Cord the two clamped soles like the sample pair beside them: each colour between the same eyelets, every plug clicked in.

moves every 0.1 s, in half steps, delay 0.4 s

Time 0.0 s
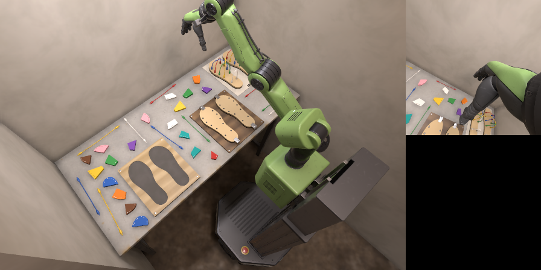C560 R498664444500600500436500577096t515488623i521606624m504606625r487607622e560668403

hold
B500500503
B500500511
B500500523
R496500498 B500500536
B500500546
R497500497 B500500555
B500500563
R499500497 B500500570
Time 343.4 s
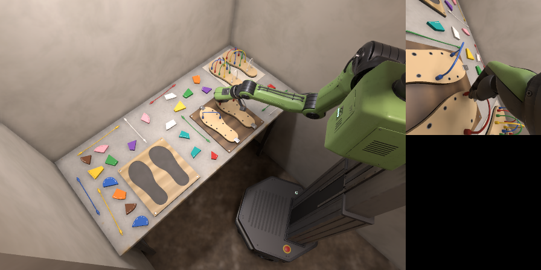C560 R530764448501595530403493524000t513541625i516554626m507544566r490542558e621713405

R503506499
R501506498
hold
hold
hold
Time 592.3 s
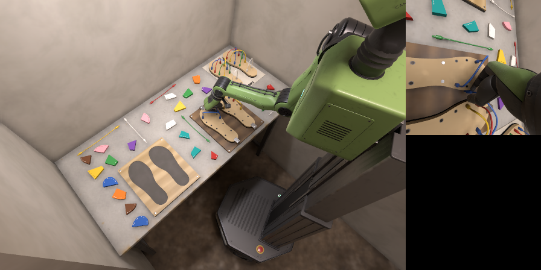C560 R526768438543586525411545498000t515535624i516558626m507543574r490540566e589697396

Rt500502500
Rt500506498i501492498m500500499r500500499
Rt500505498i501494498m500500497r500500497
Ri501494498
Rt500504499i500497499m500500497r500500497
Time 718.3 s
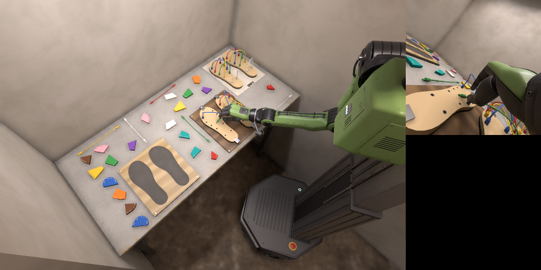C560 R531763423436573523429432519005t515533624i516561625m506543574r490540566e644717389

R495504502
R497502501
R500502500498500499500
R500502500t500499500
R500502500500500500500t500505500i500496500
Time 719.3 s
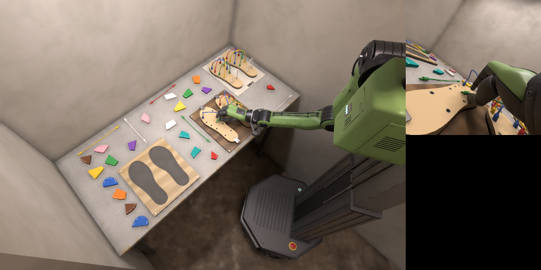C560 R529767424434573520431431523000t515536624i516559625m506543574r490540566e640717391

Rt500502500i500499500
Rt500506498i501493498m500500499r500500499
Rt500507498i501493498m500500497r500500497
hold
Rm500500497r500500497
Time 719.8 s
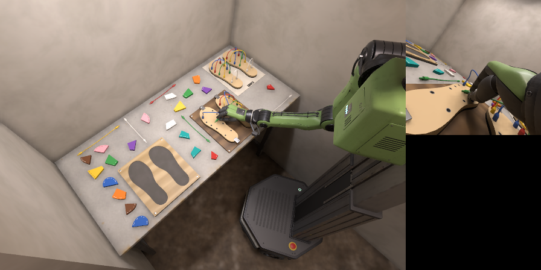C560 R529767424434573520431431523000t515538625i516555626m506543574r490540566e640717391

Ri501493498m500500497r500501497
Rt500507498m500500497
Rt500508498m500500497r500501498
Ri501492498
Rr500500499
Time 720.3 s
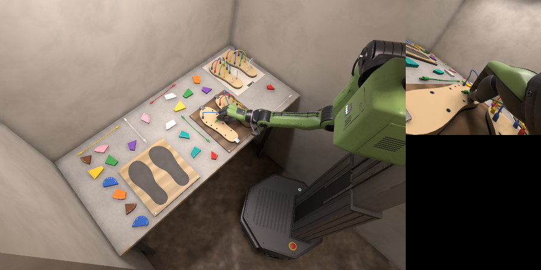C560 R529767424434573520431431523000t515539625i516555626m506544570r490541562e640717391

Rt500509497i501491497m500501499
Rt500508497i501493497
R497500501t500503498i500499499m500500503r500499502
Rt500497499i500505499m500500506r500499505
Rt499494499i499506499m500500504r500499506
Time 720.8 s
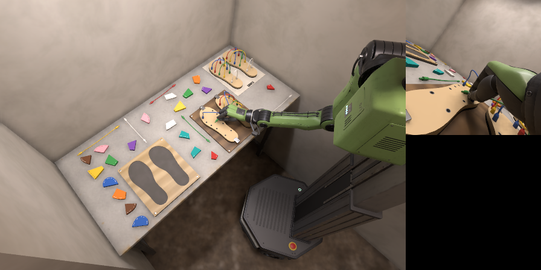C560 R529767424434572520431431523000t515538625i516553626m506544567r490541560e640717391

Ri499507500m500500502
Ri499504500m500500502
hold
Rt500499501
hold
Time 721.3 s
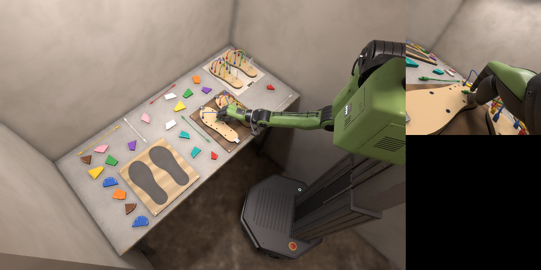C560 R528767425434573520431431523003t515534624i516559625m506544572r490540565e639717391

R499500502
R497502501t500505500i500496500
R497502501
Rt500505500
Rt500505500i501496500
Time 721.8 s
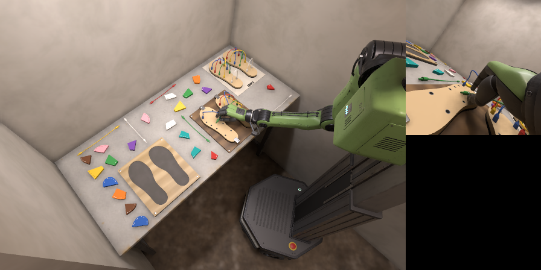C560 R528767425434573520431431523004t515533624i516561625m506544574r490540566e639717391

Rt500505500i501496501
Rt500505499
Rt500507499i500499499
Rt500508499i500500499
Ri499500499
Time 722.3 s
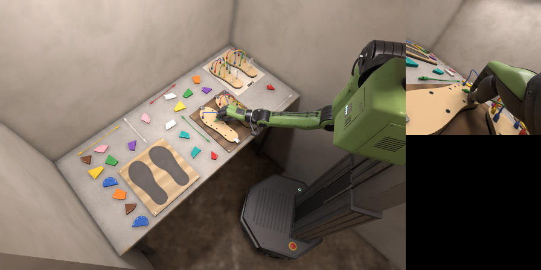C560 R528767425434573520431431523000t515538625i516556626m506544574r490540566e639717391

Rt500506498i501492498
Rt500510496i502487496m500499498r500500498
Rm500500497r500500497
Rm500500497
R501500498501500498500t500508497i502490497m500500497r500500497
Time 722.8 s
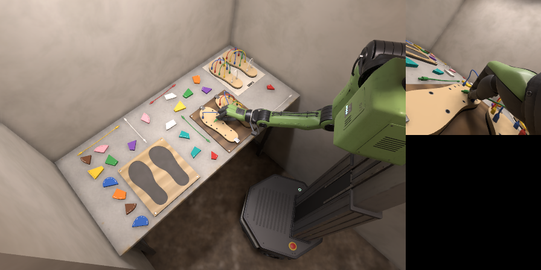C560 R528767425434573520431431523000t515540626i516555626m506544574r490540566e639717391

R504494495505498494500m500500497
R511488490511498490500i501491497m500500497r500501498
R521478488521494483500
R527474488526492477500
R528474493529492476500
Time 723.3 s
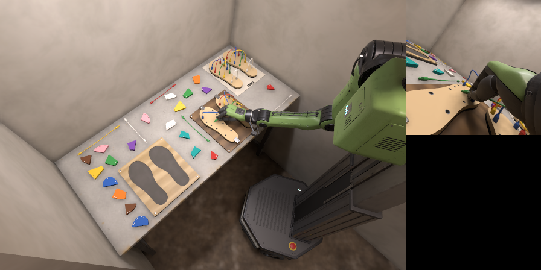C560 R528767425436573521430432522000t516538625i517553626m506544569r490540562e640717391

R529478500529490476500
R529482504529490476500
R527486508526490477500
R525490512526490477500
R526492516527488475500
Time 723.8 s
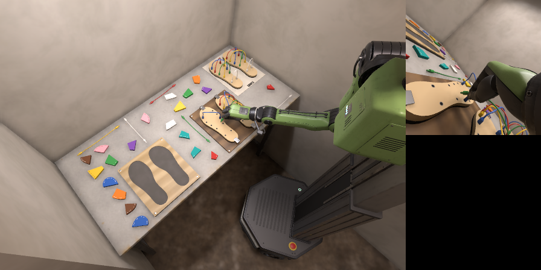C560 R535761423448578535417444502000t516538625i516552626m506544568r490541561e648716388

R524494520529488476500
R521496521527488475500
R520498523525488474500
R519498522525488474500
R515498520525486474500
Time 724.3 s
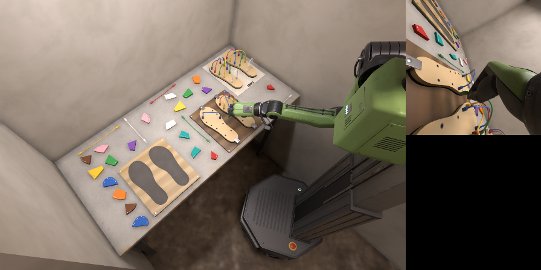C560 R543758427461577550408466482000t516538625i516552626m506544568r490541561e653715390

R512500517521486474500
R507508508515490476500
R504516502510492483500
R501518498504496491500
R501516498
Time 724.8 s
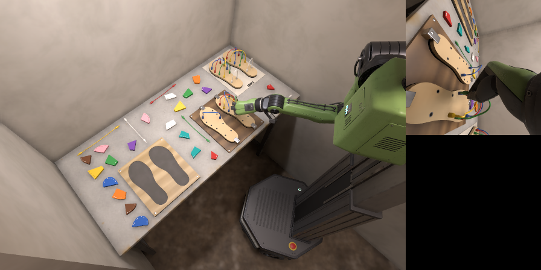C560 R548758433472572563406494466000t516538625i516552626m506544568r490541561e653715394

R500510500500500500500
R500506500
hold
hold
R500500500499502506500
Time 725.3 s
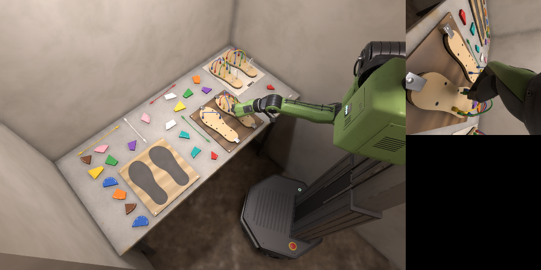C560 R549761433476572566408504462000t516538625i516552626m506544568r490541561e651716394

R501502498497502512500
R503504499496504514500
R503504499495504515500
R500502500497502512500
R501500498498502508500
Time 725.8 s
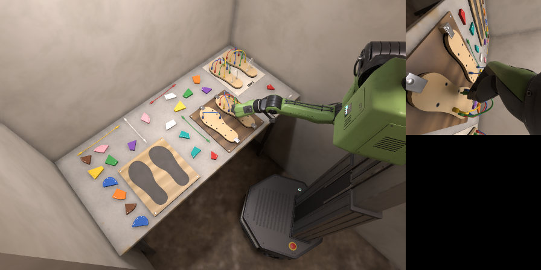C560 R549762433474571565407500463000t516538625i516552626m506544568r490541561e653715393

hold
hold
hold
R499504502501500503500
R499508502500500504500
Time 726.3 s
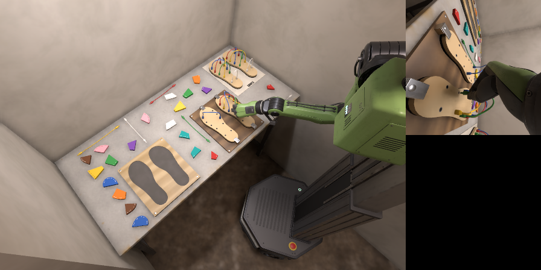C560 R549762433468570564407490465000t516538625i516552626m506544568r490541561e655715393

R502508501500500504500
R500506500
R500506500
hold
R500504500
Rt500511497i501492497
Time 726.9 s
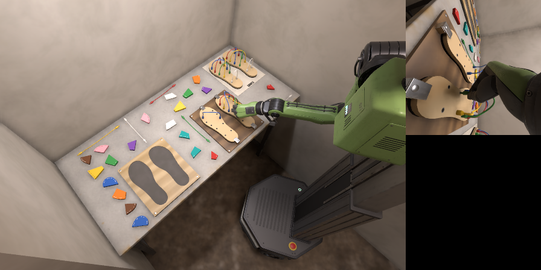C560 R549764433466569564407488465000t516538625i516552626m506544568r490541561e655715394

Rt500512497i502491497r500500499
Rt500513497i502490497m500500499r500501498
R500502500498502499500m500500498
R499500502489508495500
R497500503478516490500i501488496
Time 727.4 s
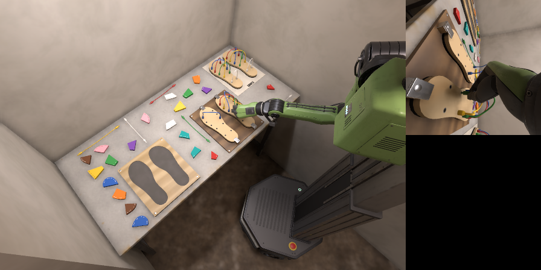C560 R549764433466569564407487465000t516537625i516553626m506544568r490541561e655715393

R496498505472520489500t500511496m500500501
R496498505472522489500m500500501
R497498503473522492500
R497498503475524493500
R497498505474524495500t500509497i501490497
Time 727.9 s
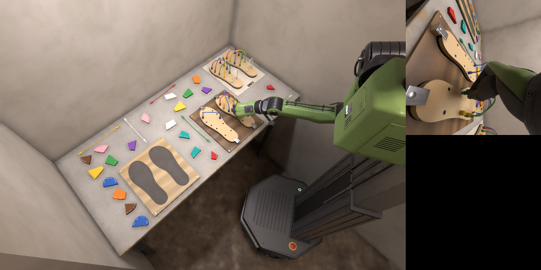C560 R549764433476579557404489475000t515539626i516555626m506544566r490542559e652715395

R497500505476526495500
R497500505475526497500r500499501
R497500505477526498500
R497500505478528501500t501511497i502490497
R498500504478528501500t501512496i502489496m500500499r500501499
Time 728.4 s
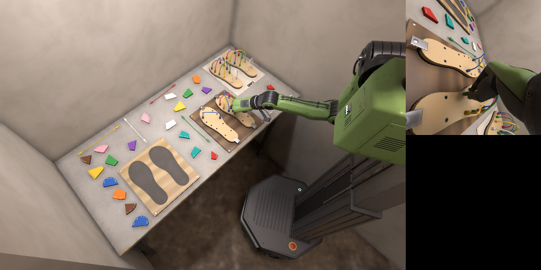C560 R548764434492592539400491499000t515538625i516554626m506544567r490542559e647716398

R498500504478528501500
R500502504481526502500
R501504503488516503500t501510497i502489496
R502504501496506500500t500509498i501490497
Rt501510497i502489496
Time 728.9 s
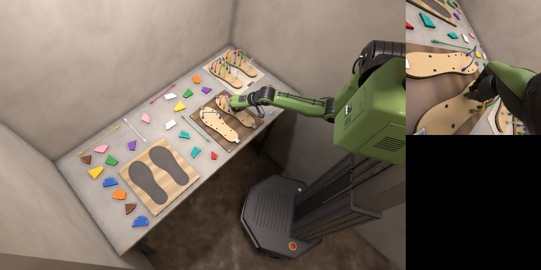C560 R548764434500598520404494526000t515539625i516554626m506544566r490542559e643716401

R500506500500500500500t501511497i502488496
R500506500
Ri502487496
hold
R503506497
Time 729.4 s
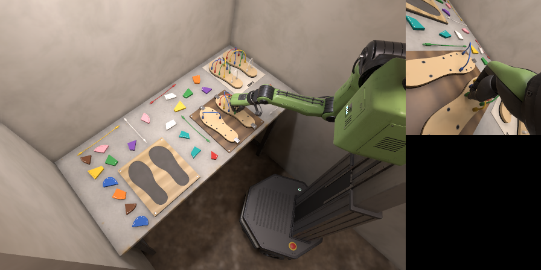C560 R548764434500599515406495534000t515539625i516555626m506544566r490542558e642716401

R506510496m500500501
R506512496r500499501
R505512498501498498500
R503512497
hold
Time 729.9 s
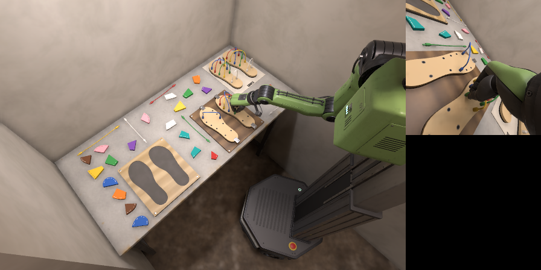C560 R549764434499599515406494534000t515539625i516554626m506544566r490542558e643716401

hold
hold
R503514499
R504516500
R504516500
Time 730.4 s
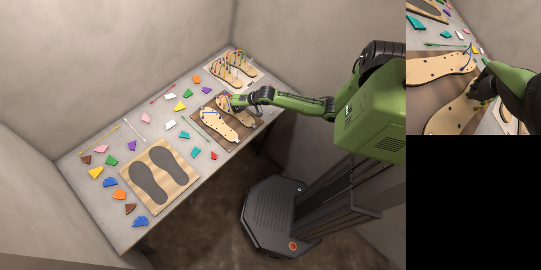C560 R549765434499599515406494533000t515539625i516554626m506544567r490541559e643716401

R505516498
R505516498
hold
hold
R507518499
hold
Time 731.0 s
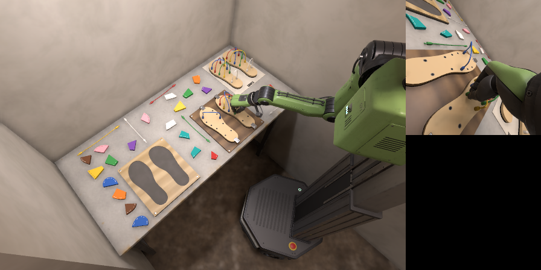C560 R549765434499599515406494533000t515539625i516554626m506544567r490541559e643716401

R500510500
R494500504501500498500
R494500504t500506498i501493498m500500502r500500502
R495500502t500498498i500502499m500500505r500499505
Rt500493499i499508499m500500506r500499506
Rt500493499i499510499m500500506r500499505
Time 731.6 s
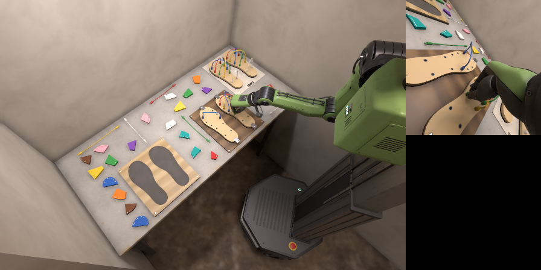C560 R549765434499599515406494533000t515539625i516554626m506544567r490541559e643716401

Rt500494500i499510498r500500504
R500500500t500497500i499505500
hold
hold
Ri500499500
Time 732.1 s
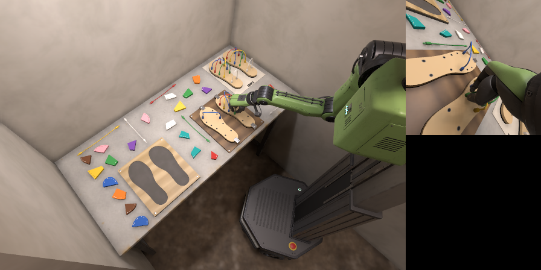C560 R548765434500599515406494533004t515532624i516560625m506544574r490540565e642716401

Rt500501500
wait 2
R494488484497498501500t500498500i500502500r500500499
R486472467
R485446460495498502500
R490428465496498500500
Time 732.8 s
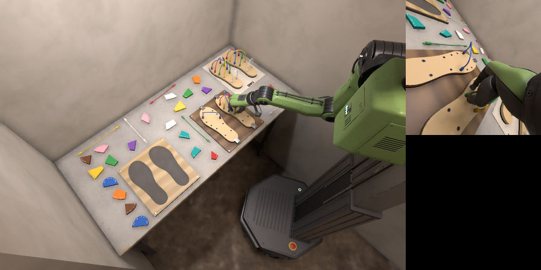C560 R548765434499599516406494533007t515532624i515563626m506544575r490540567e642716401

R504430478497500501500
R515444491498504499500
R518464499498504499500
R512480499498504499500
R505492498
